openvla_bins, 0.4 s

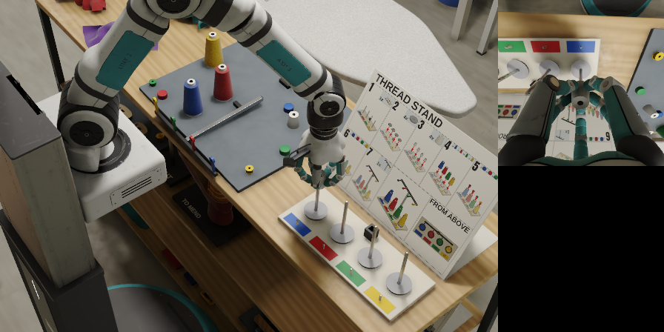R 160 26 1707, 0 67 74, 25 -72 65, 23, tips 0 -20 146, 19 -6 147, 11 15 146, -12 16 147, -20 -7 146. Base. Camera 2259, 0 -67 -74

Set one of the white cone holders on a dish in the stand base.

128 155 157 128 128 128 14 128 128 128 128 128 128 128 128 128 128 128 128 128 128 128 128 128 128
